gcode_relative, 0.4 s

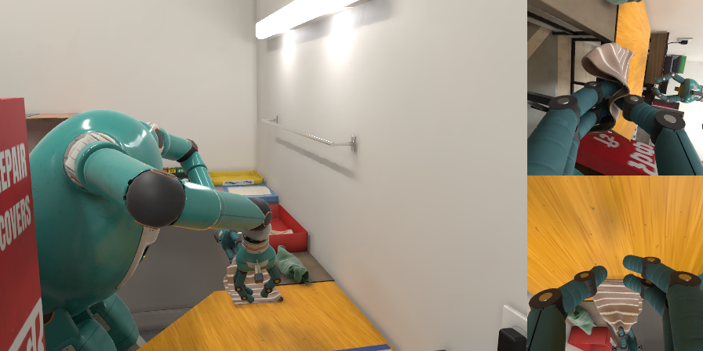R 413 -179 786, 2 38 -92, -99 -13 -7, 16, tips 0 -17 146, 12 16 146, -12 16 146. L 365 159 749, 42 -83 -37, 11 -36 93, 0, tips 0 6 147, 12 -5 148, -12 -5 147. Base. Camera 421 -1309 1276, 1 98 -18, 100 -1 0

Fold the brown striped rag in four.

T2 G91 G1 X-1.8 Y10.1 Z5.7 A1.2 B0.6 C0.0 S0.0
